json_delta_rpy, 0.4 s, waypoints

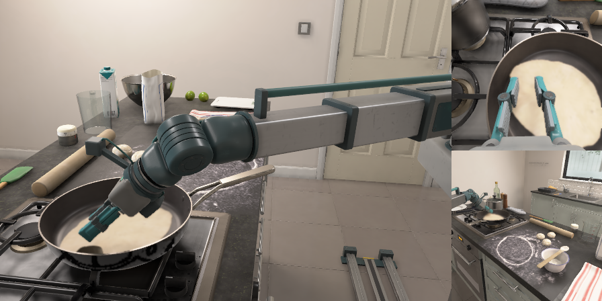R 872 458 1017, 72 -1 -69, 4 -100 7, 28. Base. Camera 575 968 1376, 13 -92 -37, -99 -14 1

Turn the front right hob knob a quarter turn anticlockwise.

{"arm": {"position": {"x": -106.2, "y": -6.0, "z": 29.2}, "rotation": {"roll": -4.4, "pitch": -5.8, "yaw": -26.5}}, "base": {"forward": 0.0, "left": 0.1, "turn_left": 0.0}}
